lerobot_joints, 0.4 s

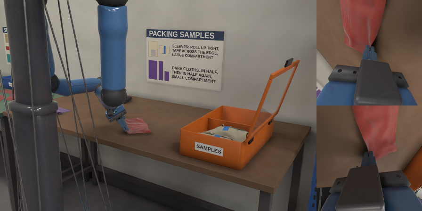R joints -51 -1 88 -28 -91 7, 372 -23 22, 33 -34 -88, 61 -63 48, 2. L joints -6 -1 87 19 -65 -134, 503 106 22, 34 -33 -88, -62 62 -48, 2. Torso joints 792. Base. Camera -800 -984 560, 81 53 -27, 55 -84 0
{"right_j1.pos": -51.0, "right_j2.pos": -0.9, "right_j3.pos": 87.7, "right_j4.pos": -28.2, "right_j5.pos": -90.7, "right_j6.pos": 7.5, "right_grip.pos": 2, "left_j1.pos": -5.8, "left_j2.pos": -0.6, "left_j3.pos": 87.3, "left_j4.pos": 19.2, "left_j5.pos": -64.7, "left_j6.pos": -134.0, "left_grip.pos": 2, "t1.pos": 792.0, "forward.pos": 0.0, "left.pos": 0.0, "turn_left.pos": 0.0}

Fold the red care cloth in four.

{"right_j1.pos": -51.1, "right_j2.pos": -1.0, "right_j3.pos": 87.8, "right_j4.pos": -27.7, "right_j5.pos": -90.6, "right_j6.pos": 7.6, "right_grip.pos": 1, "left_j1.pos": -5.7, "left_j2.pos": -0.6, "left_j3.pos": 87.1, "left_j4.pos": 19.1, "left_j5.pos": -64.7, "left_j6.pos": -134.2, "left_grip.pos": 1, "t1.pos": 792.0, "forward.pos": 0.0, "left.pos": 0.2, "turn_left.pos": 0.0}
